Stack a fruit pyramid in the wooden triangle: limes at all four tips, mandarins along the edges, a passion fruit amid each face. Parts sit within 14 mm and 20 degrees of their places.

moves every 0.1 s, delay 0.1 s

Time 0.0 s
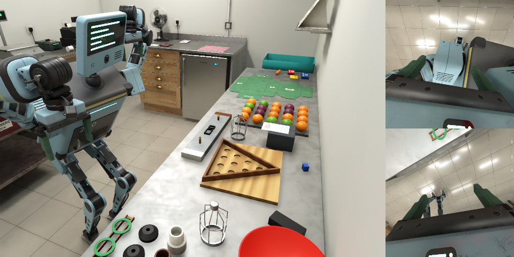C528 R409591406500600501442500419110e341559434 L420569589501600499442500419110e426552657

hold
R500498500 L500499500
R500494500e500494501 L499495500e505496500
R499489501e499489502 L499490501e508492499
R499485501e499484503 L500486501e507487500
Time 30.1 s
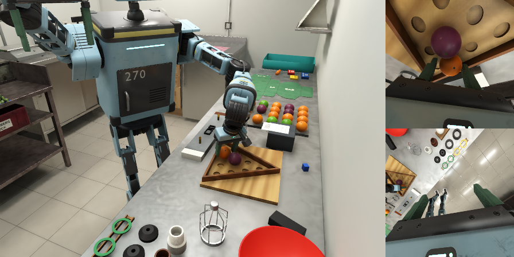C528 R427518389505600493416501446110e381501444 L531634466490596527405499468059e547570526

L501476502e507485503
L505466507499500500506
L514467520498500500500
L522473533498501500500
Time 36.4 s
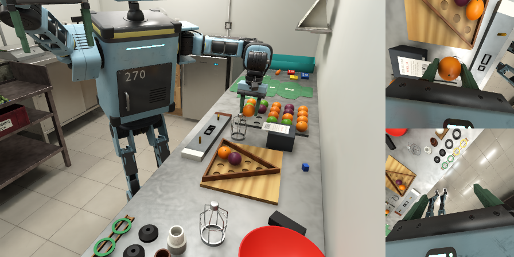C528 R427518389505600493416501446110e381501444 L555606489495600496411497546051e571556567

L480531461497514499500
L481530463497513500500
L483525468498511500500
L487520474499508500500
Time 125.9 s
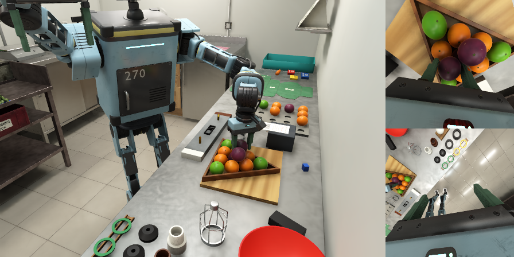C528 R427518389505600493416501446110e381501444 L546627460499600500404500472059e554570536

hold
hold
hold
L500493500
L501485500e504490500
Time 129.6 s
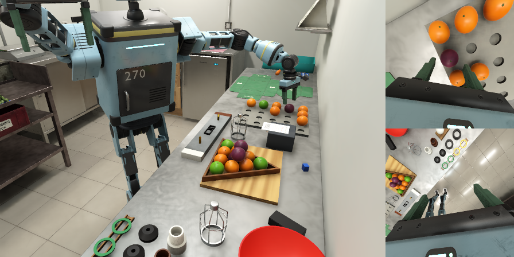C528 R427518389505600493416501446110e381501444 L634625579515599493416509446066e562550621

L500501499
L501504499
L502509499500500499497
L503517499
L504523499500499500495
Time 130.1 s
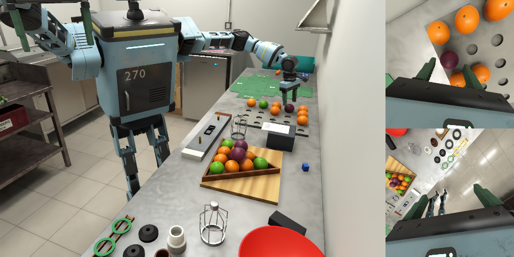C528 R427518389505600493416501446110e381501444 L634627578516598493417510446063e563551620

L504523498
L504519498500500500497
L502513498
L501508499
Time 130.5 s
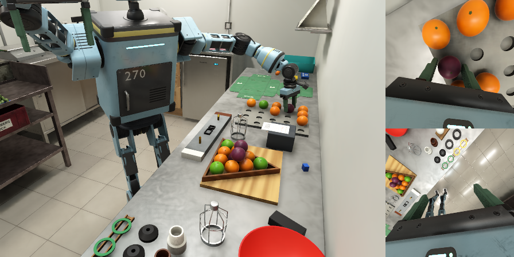C528 R427518389505600493416501446110e381502444 L636637578516599493417509445057e565556615

hold
hold
L501500501500500499494
hold
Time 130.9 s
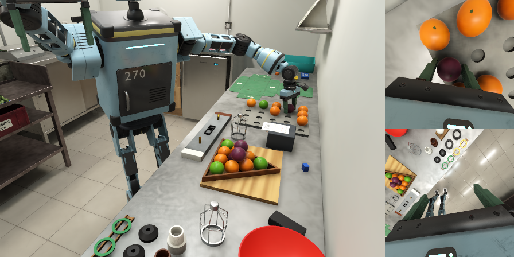C528 R427518389505600493416501446110e381501444 L636638577516599493417510445053e565556615

L500500500500500500494
hold
hold
hold
L500500500500500500494
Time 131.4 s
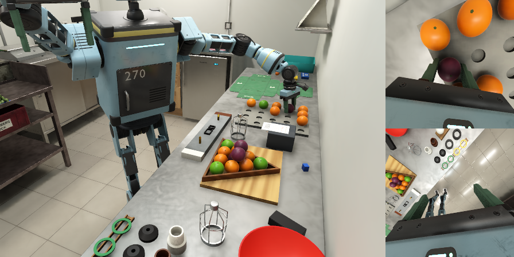C528 R427518389505600493416501446110e381502444 L636638578516598493417510445051e565556615

hold
hold
L500500501
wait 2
L500494501
L500486501
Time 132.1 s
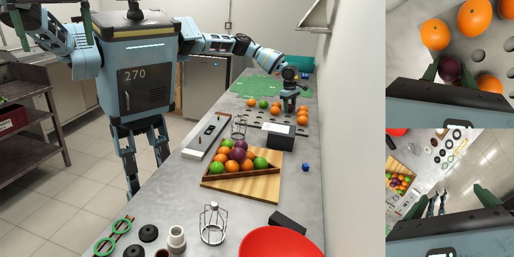C528 R427518389505600493416501446110e381501444 L636638578516598493417510446050e565556615

L500473499
L498463497500499500500
L491461489500498501500
L481466477500497501500
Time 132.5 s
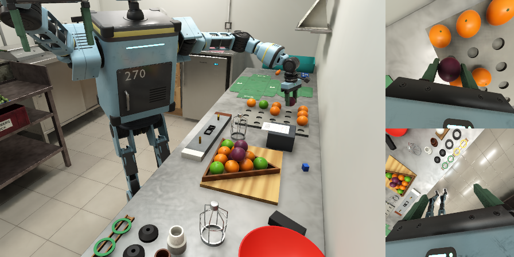C528 R427518389505600493416501446110e381501444 L635623576516599493418510444050e563551619

L473476467500496502500
L467484462500495502500
L465489459500495502500
L464489458500496502500
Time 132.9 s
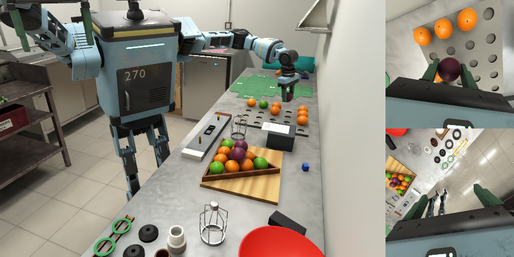C528 R427518389505600493416501446110e381501444 L623616563514599495421508439050e563549620

L464489458500495502500
L465489458500495502500
L465489459500495502500
L465489459500495502500
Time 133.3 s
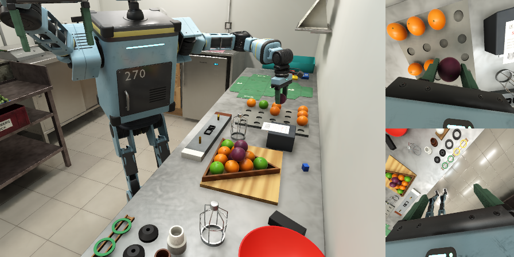C528 R427518389505600493416501446110e381501444 L606610543512599496426506433050e566553613

L465489459500494502500
L465489459500494502500e509508470
L464489459500495502500
L464489458500495502500
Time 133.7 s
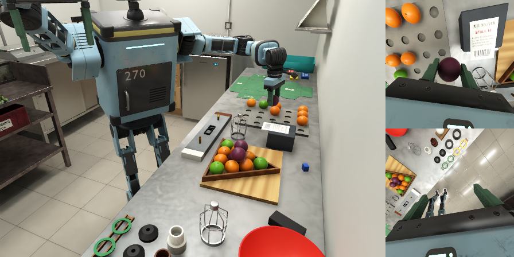C528 R427518389505600493416500446110e381501444 L593606527510599497431505428050e568556605

L464490459501494502500
L466489459500494502500
L465491458500495502500
L464494458500495502500e500505455
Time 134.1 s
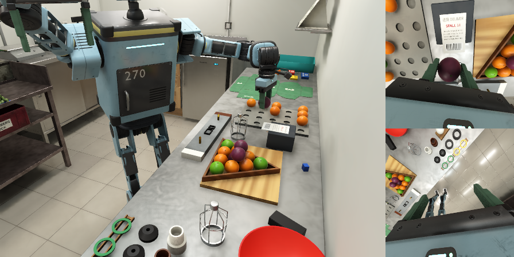C528 R427518389505600493416500446110e381501444 L575601507507600498438503422050e571561583

L463497458500494502500
L464500459500494502500
L464506459500495502500
L465510459500496502500
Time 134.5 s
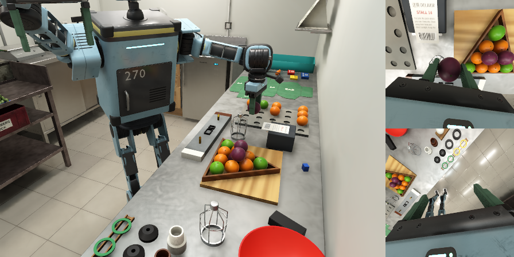C528 R427518389505600493416500446110e381501444 L561601491504600499444502417050e569563568

L465511459500495502500
L465512459499495502500
L465512459499496501500e481504459
L466512461500496501500
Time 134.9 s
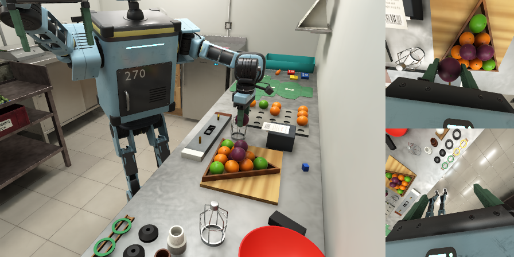C528 R427518389505600493416500446110e381501444 L544607471501600500450501413050e560568544

L470511466500497501500
L476511472499498501500
L484509481499498501500
L490505489
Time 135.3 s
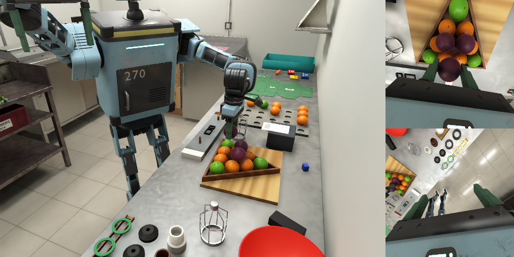C528 R427518389505600493416501446110e381501444 L534611459500600500453500411050e553569534

L496502495
hold
hold
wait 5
L501504500
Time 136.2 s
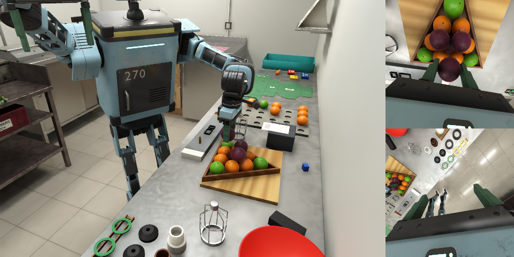C528 R427518389505600493416501446110e381501444 L532612458500600500454499411050e551570531

L501511500
L500520501
L500525501501500499500
L500525501
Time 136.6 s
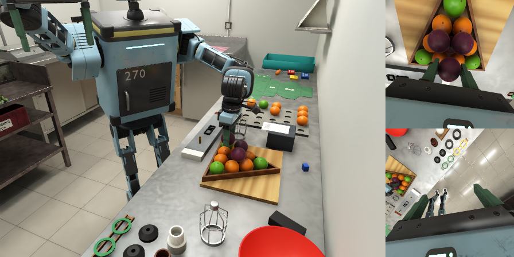C528 R427518389505600493416501446110e381502444 L533620458500600500454500411050e550573532

L500520500500500500500
L500514500
L500509501500500500516
L500505501
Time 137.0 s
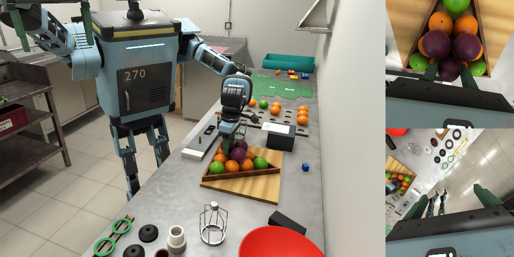C528 R427518389505600493416501446110e381502444 L533626458500600500454501411051e550576532

hold
hold
hold
L500494500
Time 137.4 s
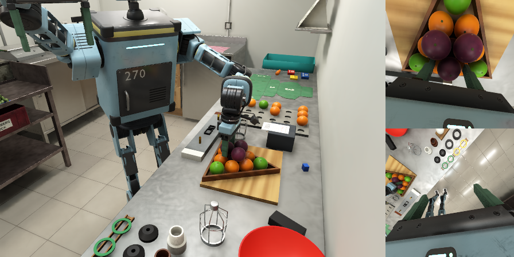C528 R427518389505600493416501446110e381501444 L533627458500600501454501411066e549577532

L500486500
L501473500e505485499
L505465504500501499500e509481501
L520472515500503498500e516485514
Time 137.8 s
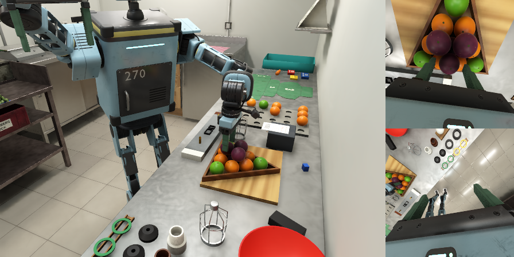C528 R427518389505600493416501446110e381502444 L533619458501600500454500411066e550574532

L535488528500505497500
L543497534500506496500
L544501536500507496500
L544503536500507496500
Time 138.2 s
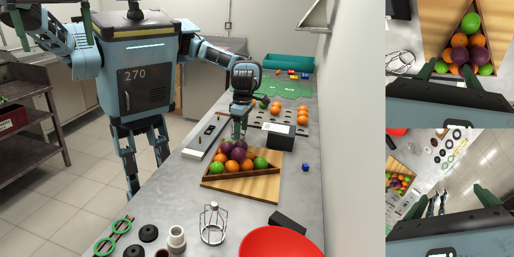C528 R427518389505600493416501446110e381502444 L550614472506600499446503416066e561569547

L543503535499507496500
L543503535499507495500e515493542
L544503536500507495500e513491541
L544503535500508495500e510492540
